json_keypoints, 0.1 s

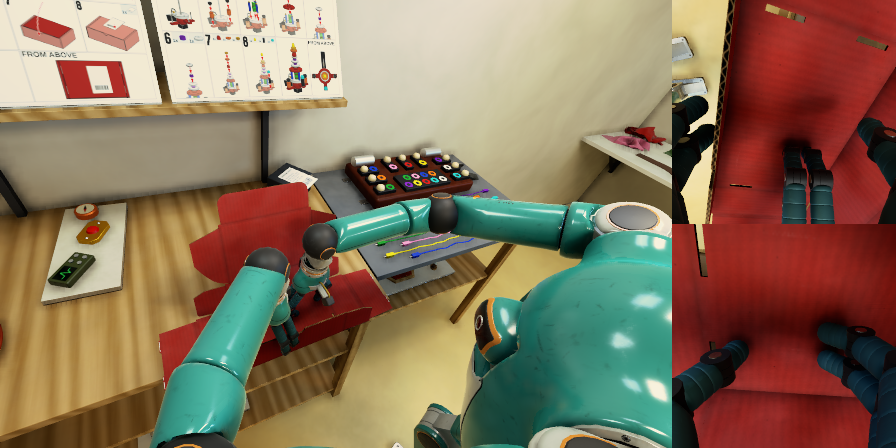R 506 52 19, 7 -1 -100, 25 97 0, 51, tips 0 -35 145, 12 32 146, -12 33 146. L 503 163 61, 8 -15 -99, 98 -17 10, 108, tips 0 64 145, 12 -63 147, -12 -58 147. Base. Camera 237 421 701, 39 -64 -66, -76 -63 15
{"right": {"points": [498.1, 54.0, 139.2, 497.3, 18.3, 19.3, 515.2, 86.5, 19.6], "thumb": [0.0, -35.0, 145.1], "index": [11.5, 32.3, 145.7], "middle": [-11.5, 33.0, 146.3]}, "left": {"points": [493.5, 181.4, 179.4, 565.2, 152.4, 67.6, 439.9, 174.0, 54.7], "thumb": [0.0, 64.5, 145.4], "index": [11.5, -62.6, 146.5], "middle": [-11.5, -58.2, 147.5]}, "base": [0.0, 0.0, 0.000]}

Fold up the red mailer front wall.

{"right": {"points": [497.8, 56.2, 123.6, 494.9, 10.9, 5.0, 516.3, 90.7, 2.9], "thumb": [0.0, -34.0, 145.1], "index": [11.5, 56.5, 148.2], "middle": [-11.5, 32.7, 146.2]}, "left": {"points": [512.8, 173.2, 155.2, 565.2, 152.3, 31.4, 439.3, 175.2, 40.7], "thumb": [0.0, 64.6, 145.4], "index": [11.5, -62.1, 146.7], "middle": [-11.5, -59.4, 147.8]}, "base": [0.1, 0.0, 0.000]}
